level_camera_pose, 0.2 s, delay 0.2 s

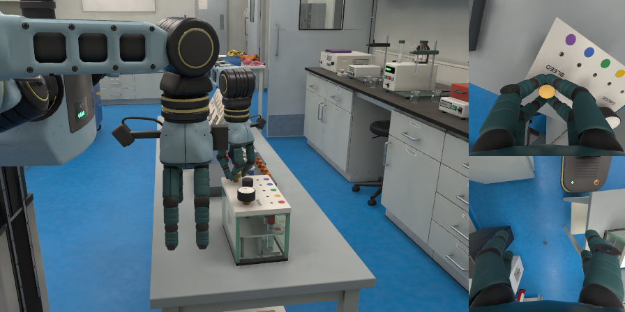R -61 261 532, 0 100 0, -6 0 100, 112, tips 19 -66 131, 19 66 131, -19 66 131, -19 -66 131. L 5 380 1005, 0 100 0, 63 0 -77, 0, tips 19 4 131, 19 -7 131, -19 -6 131, -19 6 131. Base. Camera 540, 0 32 95, 100 0 0
R485565383500600500494500600112t500500500i500500500m500500500r500500500 L501595501500600500563500423000t500500500i500500500m500500500r500500500 B500500500

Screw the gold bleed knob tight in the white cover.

L501595501500600500563500423016t500513500i500492500m500490500r500510499
